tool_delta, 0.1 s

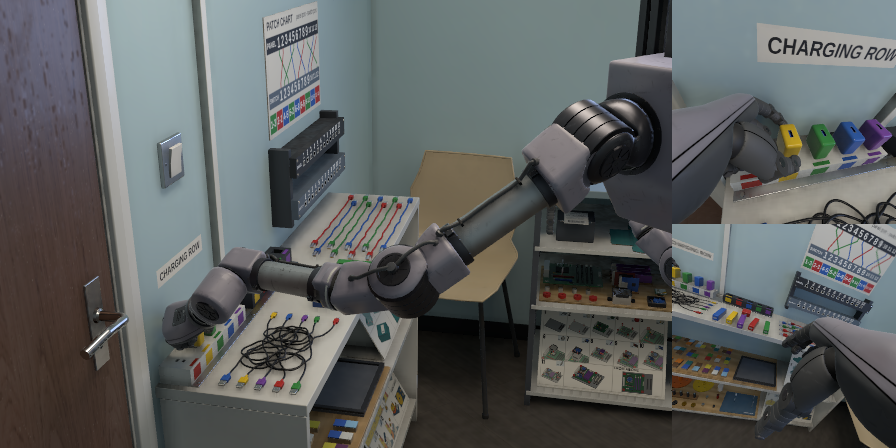R 417 632 1759, -37 92 -15, -84 -26 48, 96, tips 15 -12 123, 26 105 124, 5 106 125, -16 106 122, -40 102 103. L -279 708 1391, 17 75 64, 98 -5 -19, 18, tips 20 -32 124, 25 -96 125, 5 -34 76, -11 -33 67, -26 -32 61. Base. Camera 785, -1 34 94, 100 3 0

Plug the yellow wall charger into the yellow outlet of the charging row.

R500501500t500500500i500500500r500500500 L500499499500500500497t501498500i500501500m500500500r500500500l500500501 B500500500
